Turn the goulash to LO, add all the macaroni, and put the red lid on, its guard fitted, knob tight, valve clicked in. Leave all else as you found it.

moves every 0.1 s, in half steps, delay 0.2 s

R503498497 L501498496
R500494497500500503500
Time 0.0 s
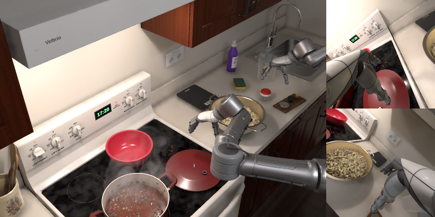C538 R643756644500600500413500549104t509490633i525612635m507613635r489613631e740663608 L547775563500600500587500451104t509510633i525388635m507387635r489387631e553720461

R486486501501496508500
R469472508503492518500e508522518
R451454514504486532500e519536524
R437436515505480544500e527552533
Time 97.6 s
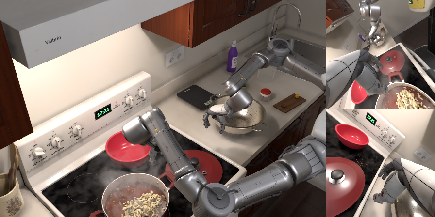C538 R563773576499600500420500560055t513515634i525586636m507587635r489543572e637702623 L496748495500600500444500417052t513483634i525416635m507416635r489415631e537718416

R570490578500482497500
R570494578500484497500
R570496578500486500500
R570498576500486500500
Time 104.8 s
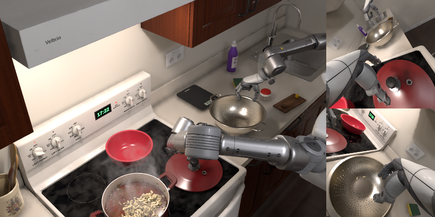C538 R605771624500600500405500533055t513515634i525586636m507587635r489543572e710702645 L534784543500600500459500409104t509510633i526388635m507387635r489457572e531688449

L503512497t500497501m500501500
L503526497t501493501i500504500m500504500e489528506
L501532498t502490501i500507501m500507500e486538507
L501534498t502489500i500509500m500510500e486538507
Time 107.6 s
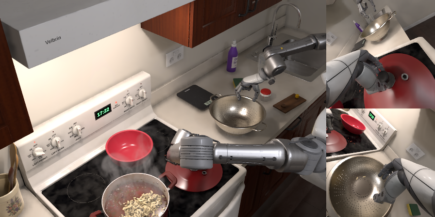C538 R605771624500600500405500533055t513515634i525586636m507587635r489543572e710702645 L534799542500600500459500409033t514477634i526428635m507429635r489457568e527700450

L501498498500580500500t501481496r500499497
L501500498500598500500t501479495i498511497r500499497
L500500500500602500500t501479495m499510496r500499497
L502498501498604499500t501479495r500499497
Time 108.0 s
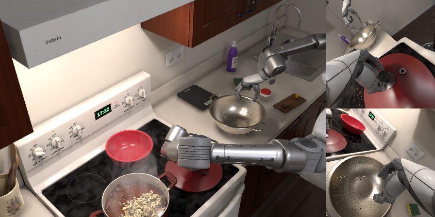C538 R605771624500600500405500533055t513515634i525586636m507587635r489543572e710702645 L534799542499600500415499448032t514477634i526429635m507429635r489456563e524705457

L503498500497602500500t501479495e498512604
L503498500499602502500t501479495m500510497r500499499
L503498500499602502500t501479495r500498499
L502498501499602502500t501479495
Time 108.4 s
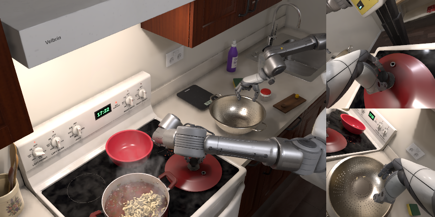C538 R605771625500600500405500533055t513515634i525586636m507587635r489543572e710702645 L534799542500600501403500522032t514477634i525429635m506430635r489455561e524708476

L502498501499604502500t501479495e518492589
L502498501499604502500t501479495
L503500500499602502500t501479495
L504498498499602502500t501479495e521478555
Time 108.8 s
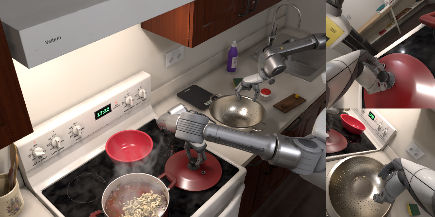C538 R605771625500600500405500533055t513515634i525586636m507587635r489543572e710702645 L534799543500600501446499584032t514477634i525429635m506430635r489453560e527706492

L503498497499604502500t501479495
L501500498499604502500t501479495
L503498500499602502500t500479495e517464523
L503498500500602503500t500479495
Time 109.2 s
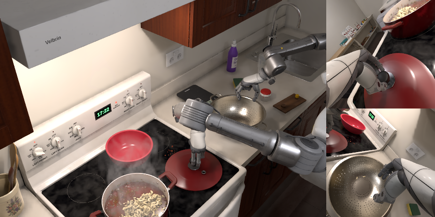C538 R606771625500600500405500533055t513515634i525586636m507587635r489543572e710702645 L534799542500600501511499599032t514477634i525429635m506430635r489453560e530700500

L501498498502604501500t500479495
L501498498500604500500t500479495
L503500497500602500500t500479495e506464481
L503498497500602500500t500479495
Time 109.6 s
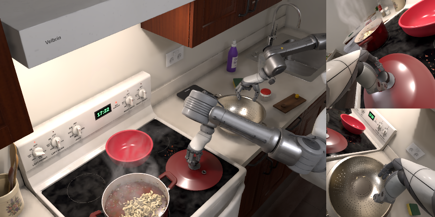C538 R606771625499600500405500533055t513515634i525586636m507587635r489543572e710702645 L534799543500600500577499564032t514477634i525429635m506430635r489453560e532692499

L503498497500602500500t500479495
L503500497502604501500t500479495
L504500495500604500500t500479495
L504498495501602498500t500479495e486496403
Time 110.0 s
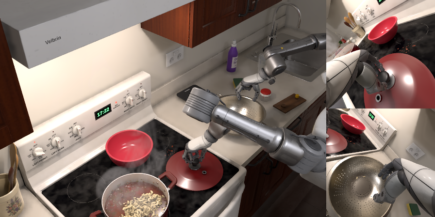C538 R606771625499600500405500533055t513515634i525586636m507587635r489543572e710702645 L534799543500600500598500482032t514477634i525429635m506430635r489453560e532685489

L502498494501602498500t500479495e483514382
L502500494501604498500t500479495e485526379
L502498494503596500500t500479495e494520405
L500498494503560500500t500479495
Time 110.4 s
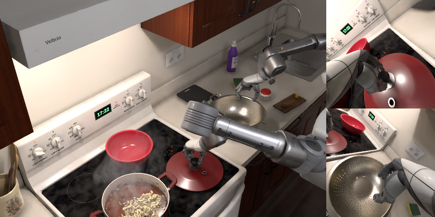C538 R606771625499600500405500533055t513515634i525586636m507587635r489543572e710702645 L534799543500600498566498425032t514477634i525429635m506430635r489453560e529686467

Lt500479495
L502498501501504498500t499479495
L504498501t499479495
Lt499479495
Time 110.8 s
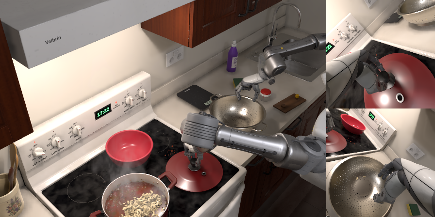C538 R605771625500600500405500533055t513515634i525586636m507587635r489543572e710702645 L534799542500600499544499410032t514477634i525429635m506430635r489453560e529686461

Lt499481496i499509498m500508497
Lt500491498i500504499m500504498
Lt500501500i499500500m500501500
Li500499500m500499500
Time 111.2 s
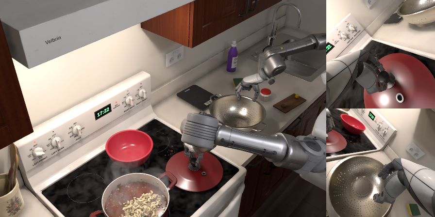C538 R605771624500600500405500533055t513515634i525586636m507587635r489543572e710702645 L534799543500600500544500410033t514478634i526428635m506429635r489453560e529686461

Lt500501500
Li500499500m500499500
Lt500501500i500498500m500498500
Lt499505500i500493500m500493500r500501502
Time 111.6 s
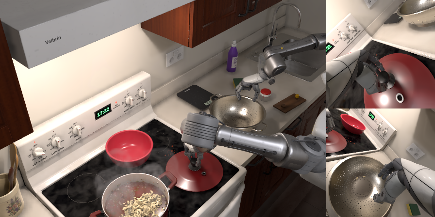C538 R605771625499600500405500533055t513515634i525586636m507587635r489543572e710702645 L534799543500600500544500410036t514479634i526427635m506428635r489453560e529686461

Lt499506500i500491500m500487500r500502505
Lt499504500i500492500m500491500r500501506
Lt500501500r500501506
Lt500498500r500501505
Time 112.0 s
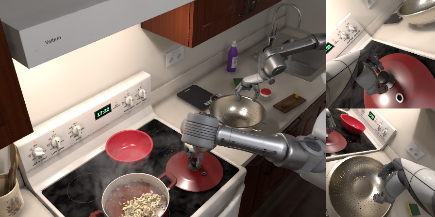C538 R605771625499600500405500533055t513515634i525586636m507587635r489543572e710702645 L534799543500600500544499410051t513485634i526418635m506417635r489455565e529686461

Lr500502504
L501500498500470500500r500501503
L501500498500428500500t500499500
L501498498500404500500e486536554
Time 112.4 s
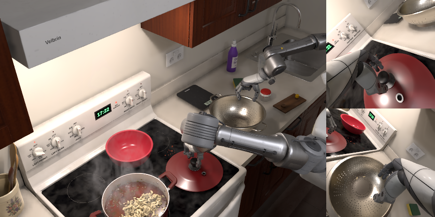C538 R606771624500600500405500533055t513515634i525586636m507587635r489543572e710702645 L534799542501600499558499418050t513483634i526416635m506416635r489457571e529688461

L503498500500398500500
L503498500499396502500
L503498500499396502500e499526597
L503500500499398502500
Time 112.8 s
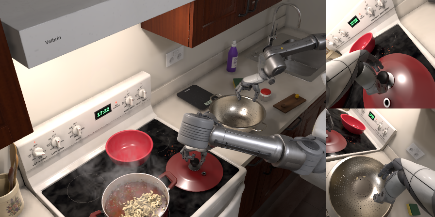C538 R605771625500600500405500533055t513515634i525586636m507587635r489543572e710702645 L534799542502600501598498482050t513482634i526416635m506416635r489456571e526695474

L501500498499398502500
L503500497499398502500
L503498497499398502500e506534555
L501500498497398500500
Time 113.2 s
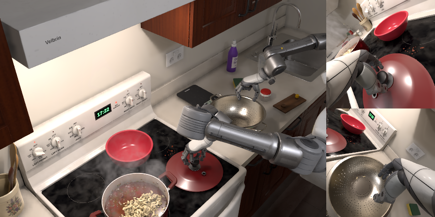C538 R606771625499600500405500533055t513515634i525586636m507587635r489543572e710702645 L534799542500600501584499555050t513482634i526416635m506416635r489456571e527701489

L501498498498398499500
L501500498500398500500
L500500497500398500500
L500500497500398500500e494534492
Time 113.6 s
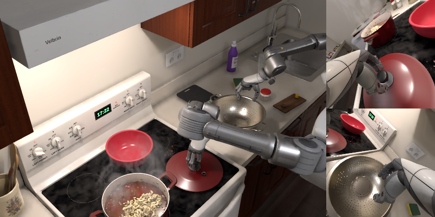C538 R606771625499600500405500533055t513515634i525586636m507587635r489543572e710702645 L534799543499600500521500598050t513482634i526416635m506416635r489456571e527709495

L501500496501398498500
L501498496501400498500
L500498497503400500500
L498500496502400501500
